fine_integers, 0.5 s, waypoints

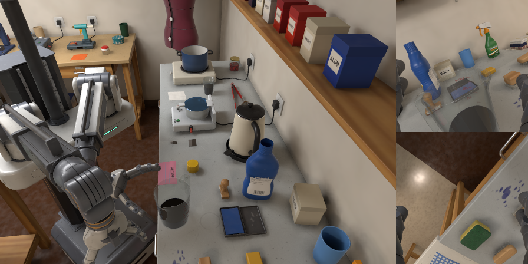R 687 -228 201, 0 0 -100, 9 100 0, 126, tips 0 -75 146, 12 74 147, -12 74 147. L 579 -29 172, 92 39 8, 38 -83 -41, 126, tips 0 75 145, 12 -74 147, -12 -74 147. Camera 1040 -342 826, -50 60 -62, 78 63 -1
68666,-22819,20126,-1438,-31372,60,12610,0,-7489,14558,1152,7363,14674,-1151,7363,14674,57948,-2904,17158,-18039,281,-17924,12610,0,7510,14547,1151,-7407,14654,-1151,-7407,14655

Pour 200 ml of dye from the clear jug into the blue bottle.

68696,-22800,20116,-1280,-31399,99,12610,0,-7487,14559,1151,7361,14675,-1151,7361,14675,54824,-2865,7558,-20872,-5539,-17632,12610,0,7515,14544,1151,-7410,14652,-1151,-7410,14652
